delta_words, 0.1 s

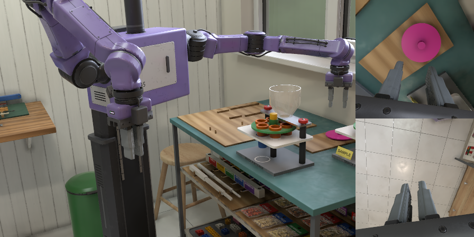R -128 368 941, -1 100 0, 72 0 70, 16. L 591 484 1613, -1 100 0, 91 1 -42, 40. Base. Camera 634, -2 30 95, 100 7 0

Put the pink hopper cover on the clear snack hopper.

R right 0 L right 18 down 50 away 11 ccw 6
